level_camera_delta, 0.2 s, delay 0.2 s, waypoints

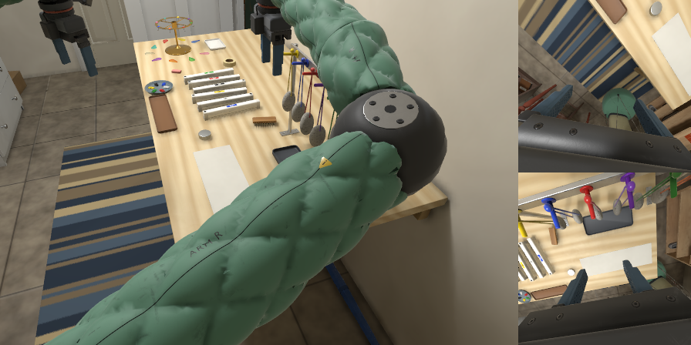R 30 343 777, 1 100 1, 33 0 -94, 64. L -457 370 829, 0 100 0, 81 0 -59, 110. Camera 688, 0 66 75, 100 0 0

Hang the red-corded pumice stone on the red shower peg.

R447484481499500501546 L500500501500500500500
